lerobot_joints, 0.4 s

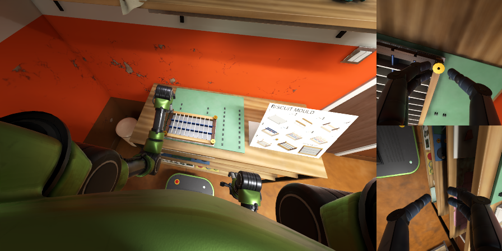R joints 0 -48 140 0 -109 0, 189 -221 831, 38 0 -93, 93 0 38, 31, tips 0 -25 145, 12 23 147, -12 23 146. L joints -2 9 109 -8 -79 -169, 567 218 911, 0 0 -100, 99 17 0, 32, tips 0 25 145, 12 -24 147, -12 -24 146. Torso joints 628. Base. Camera 94 11 1614, 45 8 -89, 18 -98 0
{"right_j1.pos": -0.3, "right_j2.pos": -48.2, "right_j3.pos": 139.9, "right_j4.pos": 0.0, "right_j5.pos": -109.4, "right_j6.pos": 0.3, "right_grip.pos": 25, "right_thumb_x.pos": 0.0, "right_thumb_y.pos": -24.8, "right_thumb_z.pos": 145.3, "right_index_x.pos": 11.5, "right_index_y.pos": 23.3, "right_index_z.pos": 146.8, "right_middle_x.pos": -11.5, "right_middle_y.pos": 23.4, "right_middle_z.pos": 146.5, "left_j1.pos": -2.2, "left_j2.pos": 9.0, "left_j3.pos": 109.2, "left_j4.pos": -8.1, "left_j5.pos": -78.7, "left_j6.pos": -169.2, "left_grip.pos": 25, "left_thumb_x.pos": 0.0, "left_thumb_y.pos": 25.0, "left_thumb_z.pos": 145.3, "left_index_x.pos": 11.5, "left_index_y.pos": -24.1, "left_index_z.pos": 146.6, "left_middle_x.pos": -11.5, "left_middle_y.pos": -24.0, "left_middle_z.pos": 146.1, "t1.pos": 628.0, "forward.pos": 0.0, "left.pos": 0.0, "turn_left.pos": 0.0}

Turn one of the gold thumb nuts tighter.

{"right_j1.pos": -0.1, "right_j2.pos": -48.3, "right_j3.pos": 140.8, "right_j4.pos": -0.1, "right_j5.pos": -110.2, "right_j6.pos": 0.1, "right_grip.pos": 25, "right_thumb_x.pos": 0.0, "right_thumb_y.pos": -24.8, "right_thumb_z.pos": 144.9, "right_index_x.pos": 11.5, "right_index_y.pos": 23.5, "right_index_z.pos": 147.0, "right_middle_x.pos": -11.5, "right_middle_y.pos": 23.9, "right_middle_z.pos": 147.1, "left_j1.pos": -2.2, "left_j2.pos": 9.2, "left_j3.pos": 109.8, "left_j4.pos": -8.1, "left_j5.pos": -79.5, "left_j6.pos": -169.3, "left_grip.pos": 26, "left_thumb_x.pos": 0.0, "left_thumb_y.pos": 25.3, "left_thumb_z.pos": 145.3, "left_index_x.pos": 11.5, "left_index_y.pos": -24.5, "left_index_z.pos": 146.7, "left_middle_x.pos": -11.5, "left_middle_y.pos": -25.0, "left_middle_z.pos": 145.8, "t1.pos": 644.6, "forward.pos": 0.0, "left.pos": -0.2, "turn_left.pos": 0.0}
